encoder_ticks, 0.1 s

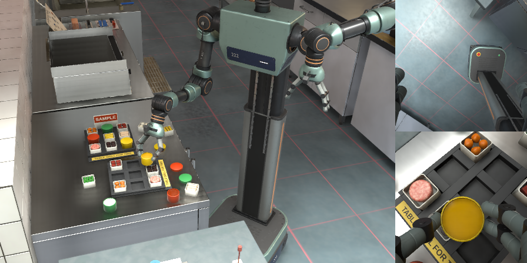R joints -1 5 104 7 -70 86, 539 -251 96, 55 4 -84, 8 -100 0, 44, tips 0 -30 145, 12 31 146, -12 31 146. L joints 13 120 139 -60 77 -48, 314 327 442, 0 0 -100, 0 -100 0, 126, tips 0 75 145, 12 -74 147, -12 -74 147. Torso joints 890. Base. Camera 1735 737 1226, -71 -44 -55, -53 84 2
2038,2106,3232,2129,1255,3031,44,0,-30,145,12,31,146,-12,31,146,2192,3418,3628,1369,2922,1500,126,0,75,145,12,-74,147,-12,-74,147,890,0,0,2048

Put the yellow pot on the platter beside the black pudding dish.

1964,2154,3294,2150,1269,3077,29,0,-26,145,12,27,146,-12,28,146,2191,3419,3627,1368,2921,1499,126,0,75,145,12,-74,147,-12,-74,147,890,0,0,2048
